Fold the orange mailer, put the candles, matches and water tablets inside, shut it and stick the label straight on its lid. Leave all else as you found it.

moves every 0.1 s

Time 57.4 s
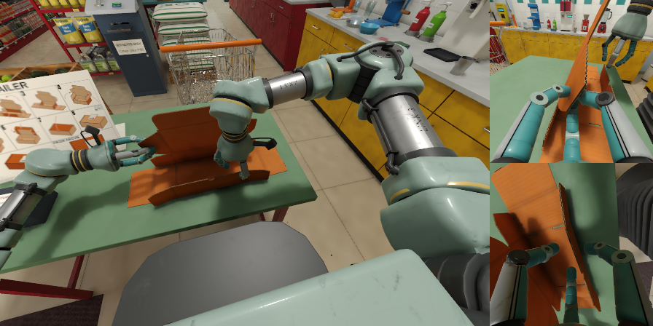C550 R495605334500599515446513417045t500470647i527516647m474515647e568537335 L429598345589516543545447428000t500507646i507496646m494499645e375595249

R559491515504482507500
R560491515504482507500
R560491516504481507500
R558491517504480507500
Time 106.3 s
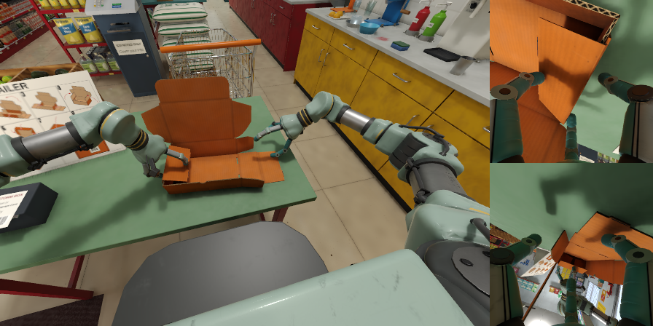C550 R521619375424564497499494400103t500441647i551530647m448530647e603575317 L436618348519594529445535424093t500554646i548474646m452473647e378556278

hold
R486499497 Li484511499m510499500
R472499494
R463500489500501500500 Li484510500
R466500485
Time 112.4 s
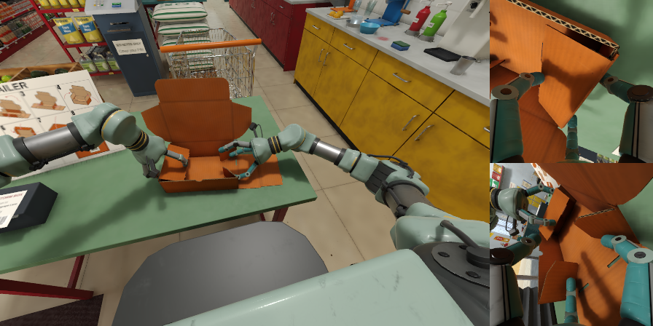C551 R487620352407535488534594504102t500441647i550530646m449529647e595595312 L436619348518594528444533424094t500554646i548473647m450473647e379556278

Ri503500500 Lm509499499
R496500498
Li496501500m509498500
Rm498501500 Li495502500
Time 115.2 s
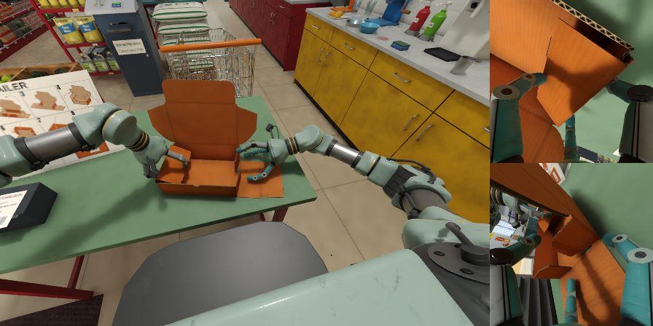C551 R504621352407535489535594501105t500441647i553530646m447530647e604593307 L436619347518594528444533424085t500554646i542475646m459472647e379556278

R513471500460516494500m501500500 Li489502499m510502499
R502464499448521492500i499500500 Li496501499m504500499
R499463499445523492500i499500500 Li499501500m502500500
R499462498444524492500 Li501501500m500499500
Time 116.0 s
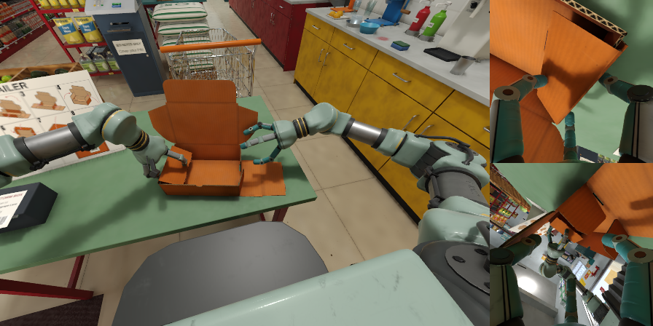C550 R505603351409540493511506401104t500441647i552530646m448530647e612575310 L436619348518594528444533424087t500554646i543474647m458473646e379556279

R499526497448525494500t500499500 Li505500500m495500500
R499533499458520495500 Li504500500m496500500
R499532499471514497500 Li503500500m498500500
R500520499485508498500 Li502500500
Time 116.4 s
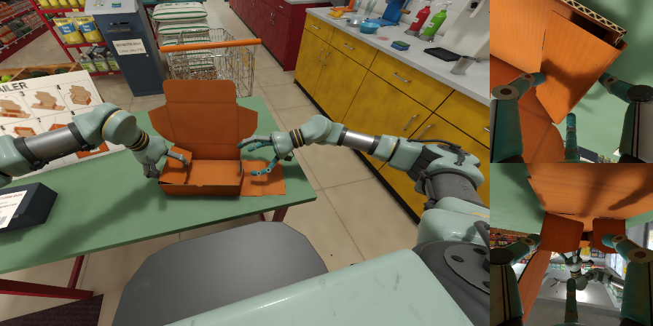C551 R505613351410542493488460409104t500440647i552530646m448530647e611577310 L436619348518594528444533424091t500554646i547473647m454473646e379556278

hold
R500500499499501500500
hold
hold
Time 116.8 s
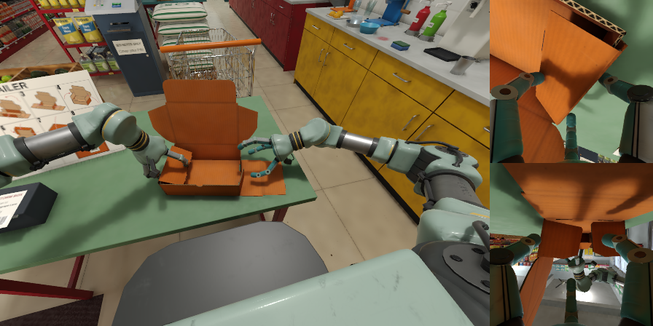C551 R505616351410542494485455412104t500440647i552530646m448530647e611578309 L436619348518594528444533424092t500554646i548473647m454473646e379556278

hold
Rt500491499i508505499m492505499
Rt500472495i523513496m477513495 Li499500500
Rt500461487i535520488m465521487
Rt500464483i534520483m466520483
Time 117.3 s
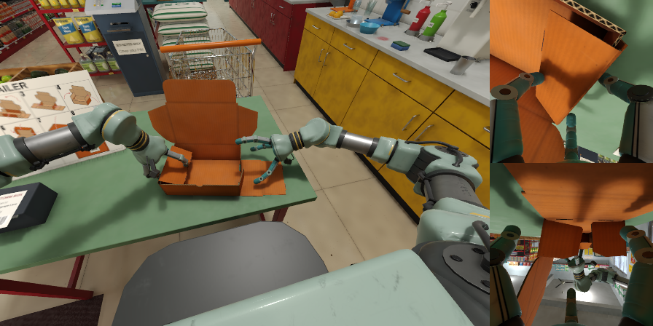C551 R505616351410542494485455412142t500406638i580546640m420547640e611578309 L436619348518594528444533424092t500554646i548473647m454473646e379556278

Rt500478486m478513486 Li499501500
Rt500490492
hold
hold
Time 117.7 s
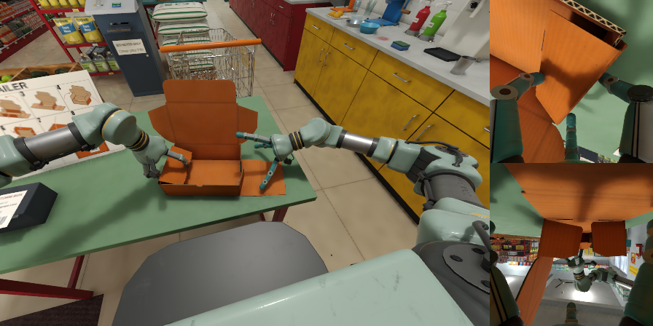C551 R505616351410542494485455412142t500391627i595555629m405555629e611578309 L436619348518594528444533424092t500554646i547473647m454473646e379556278

R490501488500503499500 Li498501500
R480504479500507499500
R469504476500507500500
R466502483500505501500
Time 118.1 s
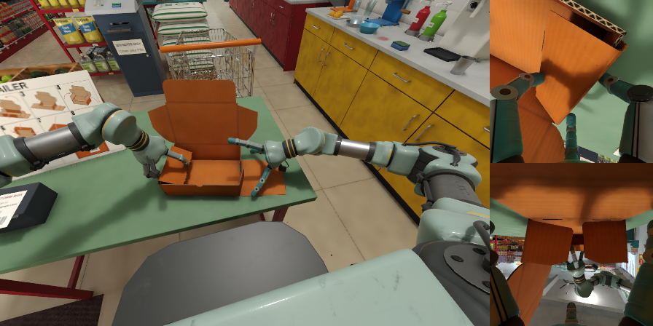C550 R497617345410543500479455413142t500391627i595555629m404555629e611578310 L436619348518594528444533424092t500554646i547473646m454473646e378556279

R468501491
R474501497500501500500
R478500499
R481500499
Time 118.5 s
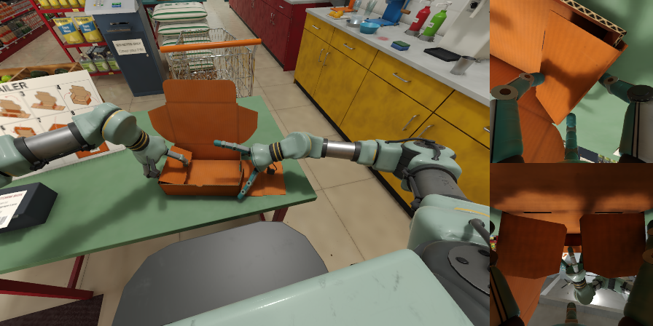C551 R488618344409542501478455414142t500391627i595555629m404555629e605579314 L436619348518594528444533424092t500554646i547473646m454473646e379556278

R488499499
hold
R499498499
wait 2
Rt500506507i501500499m510494508
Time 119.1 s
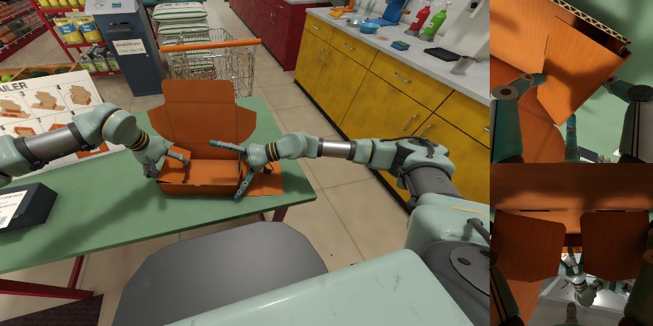C551 R485618344409542501478455414142t500391627i596556628m404555629e602579316 L436619348518594528444533424091t500554646i546473646m454473646e379556278

Rt500519515i500499500m515491512 Li500501501
Rt500509508i489493510m514492511
Rt500497498i484491513m508495506
Rt500504503i484491513
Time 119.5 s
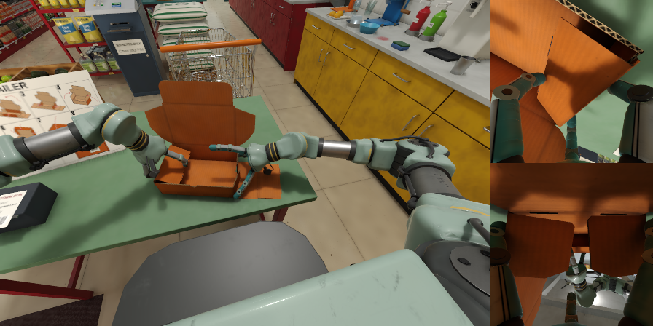C551 R486618344410543501478455414142t500400636i592553632m419547641e602579316 L436619348518594528444533424092t500554646i546474647m451473646e379556278

Rt500512508i483491512
Rt500514508i482492511 Li500500499m504500500
Rt500511507i482492511 Lt500499500i501500499m505499500
Rt500507505i483491511
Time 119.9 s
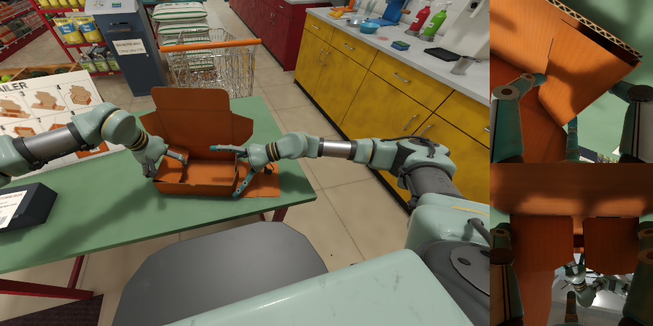C551 R486618344410543501478455414142t500406640i587552635m420546642e602579316 L435619348518594528444533424093t500555646i546474647m450474646e379556278

Rt500506504 Lm506498500
Ri485490510 Li501500500m507498500
Lt500498500
Lm508498500
L502500498499502499500m509498500
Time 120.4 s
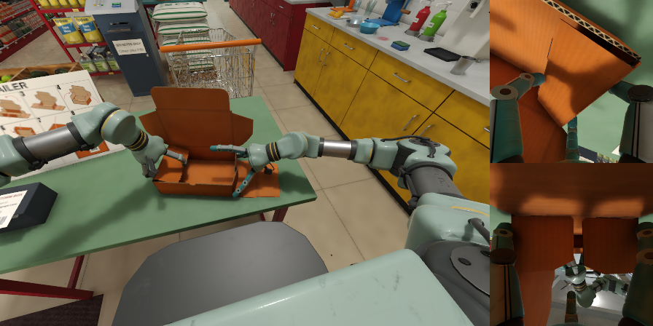C551 R486618344410543501477455413142t500406641i587552636m420546642e603579316 L435619348518594528444533424093t500555646i547473646m450474646e379556278

L496502496496509497500m509497500
L489504495494515497500
L489506495497516503500m510498500
L494506496503512510500
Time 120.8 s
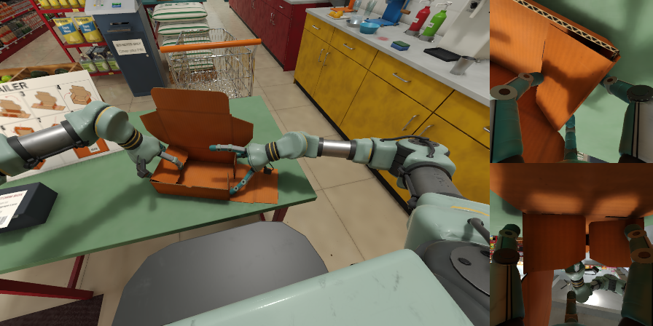C551 R486618344410543501478455413142t500411644i576545644m420546642e602579316 L432621347521596521433530432092t500553646i548472646m455471646e378556277

Ri491495504 L498504498508509516500t500501500m508501500
L499503498509508519500m505501501
L499501498506506514500i498502501
Lm502501501
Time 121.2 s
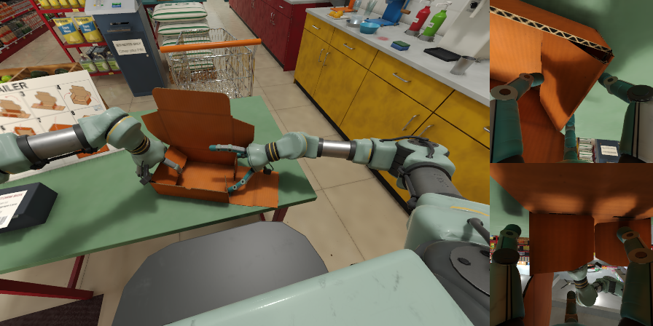C551 R485618344409542501478455414142t500412644i570542646m420546642e602579316 L430622347504596529422522441090t500554646i547472647m458472647e379553280

Ri499500501 Lm501501500
Li499502500m500501500
L499499499501502501500
L495501500508510508500m499500500
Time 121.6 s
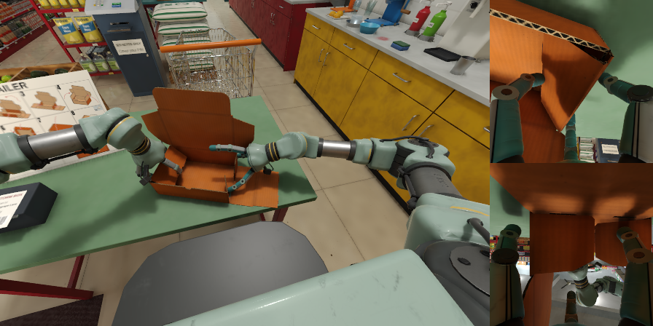C551 R485618344409542501478455414142t500412644i570542646m420546642e602579316 L430622347504595530421521442089t500554646i546473647m457474647e380553280

L491503501513518515500m498500500
L492503501512516513500
Lm498498499
Li501502500m498498499
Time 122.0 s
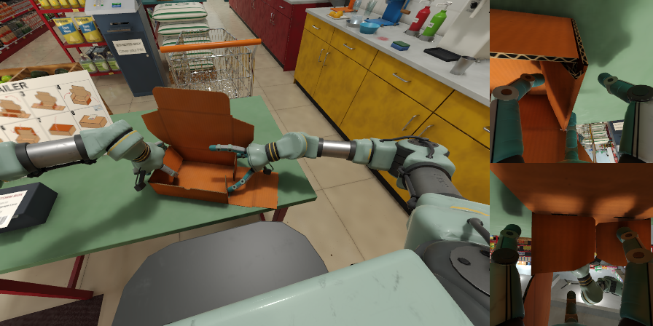C550 R485618344409542501478455414142t500412644i570542646m420546642e602579316 L428623348497591541411516458090t500554646i546473647m455474647e378552278

Lm498498499
Lm498498499
Li501502500m498498500
hold
L499499498i502502499
L498499497
hold
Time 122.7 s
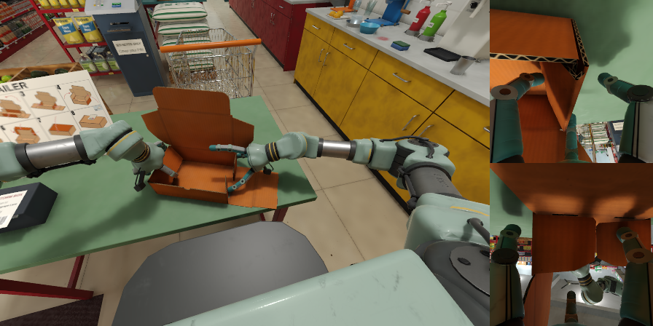C551 R485618344409542501478455414142t500412644i570542646m420546642e602579316 L428623347497591541411516458092t500554646i547473646m453473646e378552278

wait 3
Rt500501500m501499501 Li500502501m501499500
Rt500502501m504498502
Rt500504502i500499500m506496504 Li499502501
Rt500505502i501499500m507496504
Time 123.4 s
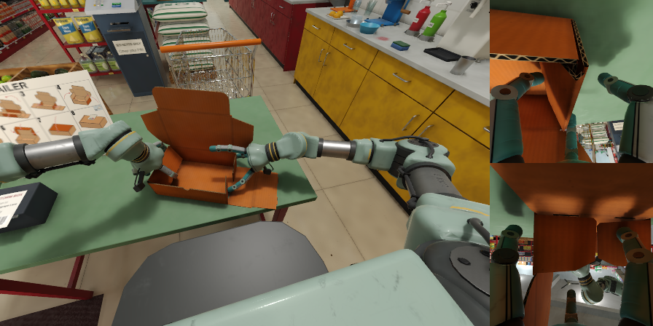C551 R485618344409542501478455414142t500413645i570542646m423545643e602579316 L427623347497591541411516458093t500554646i548473647m453473646e378552277

hold
hold
Li499502500m501499501
hold
R501498498t500503500i497499500m503499500 Lm502500500
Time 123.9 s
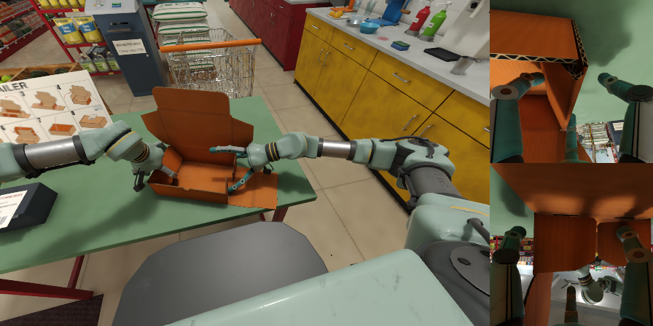C551 R485618344409542501478455414142t500418647i571541646m428541646e602579316 L427623347497591541411516458092t500554646i547473647m453473647e378552278

R511497498t500511500i490494500m510494500 Lm502500500
R524495498t500511500i489494500m511494500
R534494499t500509500i490494500m510494500
R536493498t500507500i490494500m510494500
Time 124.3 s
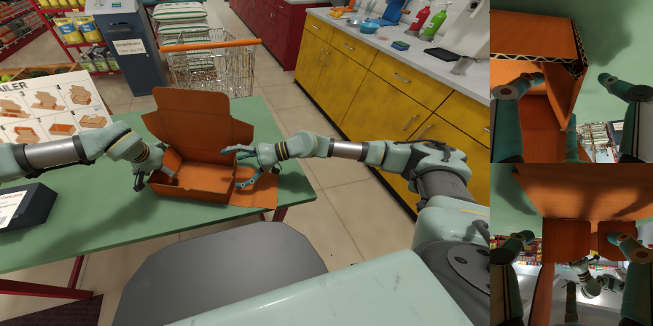C551 R494617344410543502477455414120t500431647i559534647m441534647e608578312 L427623347497591541411516458092t500554646i547474647m453473647e378552277

R526489494501501496500t500506500i490494500m510494500
R512485488501504491500t500505500i490494500m510494500e511463504 Li499501500
R499482483502506487500t500506500i490494500m510494500e501455514
R491482482502506487500t500507499i490494500m510494500e493461517 Li498501500
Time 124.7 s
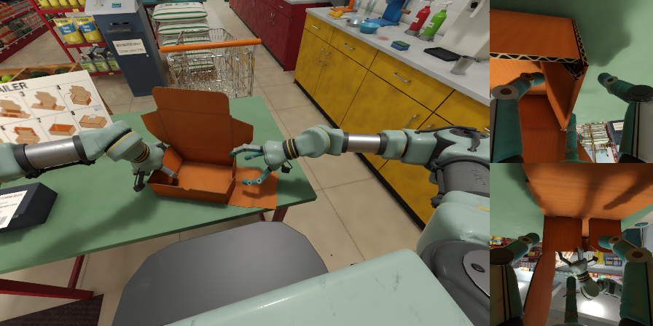C551 R499612340415552507468460414096t500439647i546526647m454526647e613567311 L427623347497591541411516458092t500554646i547473647m453473647e377552278

R486483483502506487500t500508499i496498500m509495500e487476517
R484484485502506488500t500509500i496498500m504498500e482486518
R483484484502507487500t500509500i496498500m503499500e478491520 Lm502500499
R478479480502509483500t500509500e462484530
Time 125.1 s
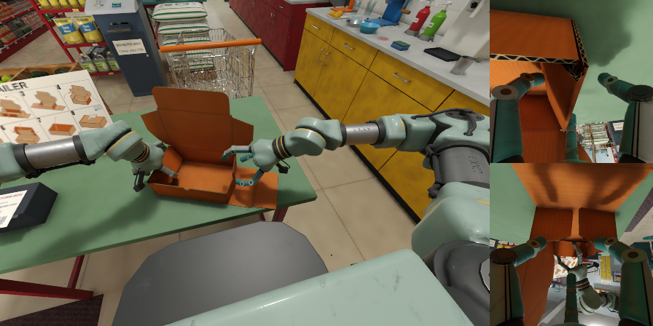C550 R494608335424563513458467416081t500449647i541524647m460523647e608560317 L427623347497591541411516458091t500554646i547473647m453473647e378552278

R471473474503511479500t500503500i492496499m508496499e439471541
R466469470505513476500t500502500i499499500m501499500e415454547 Li499501500m501499500e501502501
R465469468505513474500t500502500
R465474469505514473500
